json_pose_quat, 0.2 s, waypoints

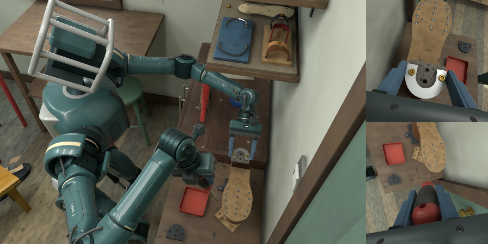R 416 -277 424, 34 13 -93, 93 -19 31, 32. L 565 -63 240, -11 -69 -72, -99 17 0, 65. Base. Camera 367 -731 1186, -1 65 -76, 100 2 0
{"right": {"position": [0.416, -0.277, 0.424], "rotation": [0.062, 0.750, 0.635, 0.174], "gripper": 0.032}, "left": {"position": [0.565, -0.063, 0.240], "rotation": [0.286, 0.597, -0.709, 0.244], "gripper": 0.065}, "base": [0.000, 0.000, 0.000]}

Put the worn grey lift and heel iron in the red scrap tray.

{"right": {"position": [0.415, -0.277, 0.424], "gripper": 0.000}, "left": {"position": [0.532, -0.065, 0.246], "rotation": [0.274, 0.623, -0.689, 0.250], "gripper": 0.055}}
